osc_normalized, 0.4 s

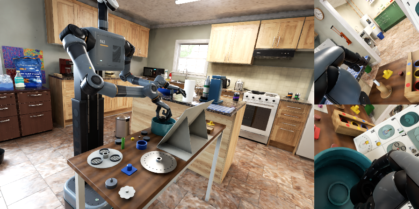R 467 171 107, 1 0 -100, 75 66 0, 38, tips 17 19 123, 26 73 124, 6 73 124, -14 42 57. L 429 476 206, 36 24 -90, -82 -38 -43, 96, tips 17 13 122, 29 -106 123, 6 -107 125, -13 -40 67. Camera 955 -721 451, -51 83 -24, 84 54 9

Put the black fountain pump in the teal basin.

[-0.043, 0.184, -0.309, -0.005, 0.001, 0.006, 0.52, 0.000, 0.000, 0.000, 0.000, 0.000, 0.000, 0.000, 0.000, 0.000, 0.000, 0.000, 0.000, 0.000, 0.000, 0.000, 0.000, 0.000, 0.000, -1.00, 0.000, 0.000, 0.000, 0.000, 0.000, 0.000, 0.000, 0.000, 0.000, 0.000, 0.000, 0.000]
